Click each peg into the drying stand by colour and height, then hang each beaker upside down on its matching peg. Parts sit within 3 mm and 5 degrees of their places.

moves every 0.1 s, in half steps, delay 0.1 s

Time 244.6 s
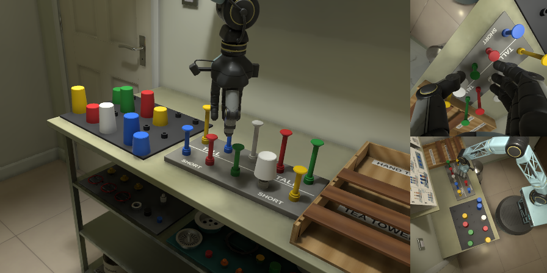C526 R515590456501600507500493600057t500459676i530539678m500539678r470539678e429446428

R395518549499534502500
R395518549499534502500
R396520547499534502500
R396522547499534502500
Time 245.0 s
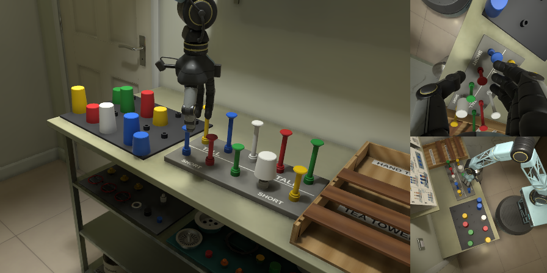C526 R496593465502600506522494597057t500459676i530539678m500539678r470539678e421440435

R396526550501532503500
R400534547501530503500
R407544545499524502500
R415550543499520502500
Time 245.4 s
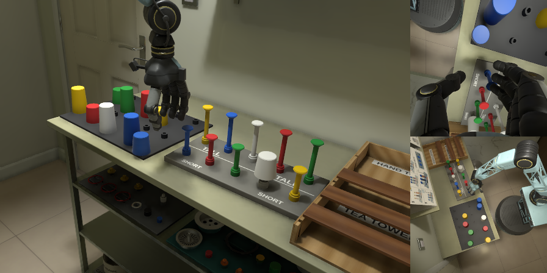C526 R472601476503600505545495589057t500459676i530539678m500539678r470539678e412436447

R430548538499514502500
R447540527500510500500
R465528518
R478518512
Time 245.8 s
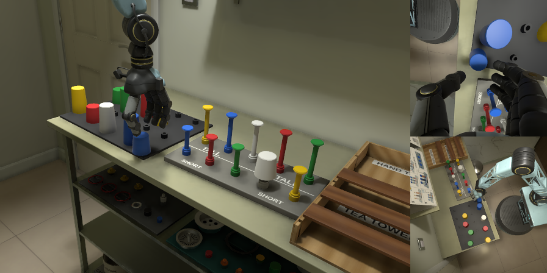C526 R461609482503600504552495585057t500459676i530539678m500539678r470539678e411437455

hold
hold
hold
hold
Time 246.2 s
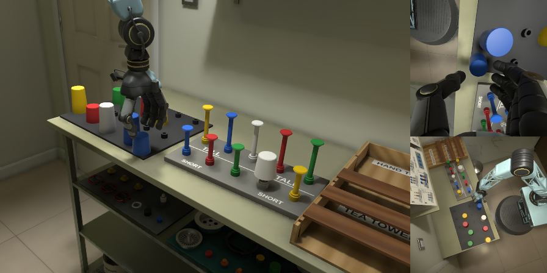C526 R459610483503600504552495585057t500459676i530539678m500539678r470539678e411438456

hold
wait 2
R501510503
R501522503
R501536503
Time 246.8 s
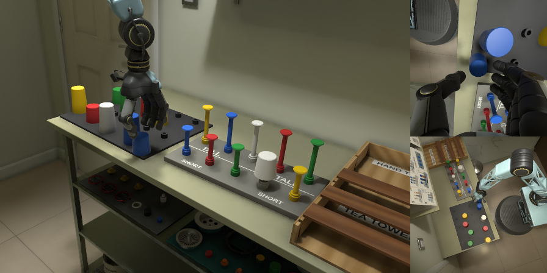C526 R460612483503600504552495585057t500459676i530539678m500539678r470539678e412438456

R500540500t500502500i500499500m500499500r500499500
R500532500t500505500i500495500m500495500r500495500
R500518500t500505500i500492500m500492500r500492500
Rt500505500i500495500m500496500r500495500
